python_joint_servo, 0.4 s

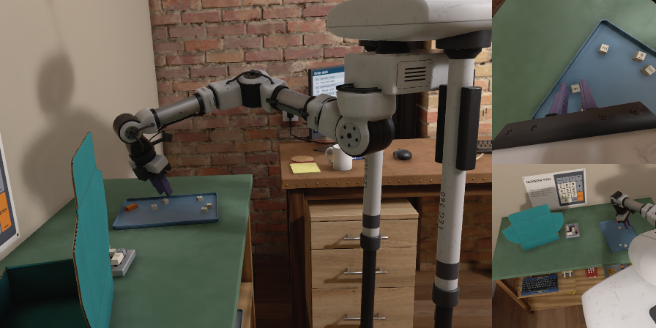R joints 69 105 -106 81 -84 101 154, 670 -355 43, -38 -25 -89, -56 83 0, 22. Torso joints 601. Base. Camera 832 965 475, -29 -92 -27, -95 31 -5
arm.servo_j([1.196, 1.828, -1.854, 1.405, -1.466, 1.769, 2.688])
arm.gripper.move(0.022)
torso.move(0.601)
base.move(0.000, 0.000, 0.000)

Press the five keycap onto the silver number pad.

arm.servo_j([1.195, 1.819, -1.860, 1.403, -1.474, 1.760, 2.686])
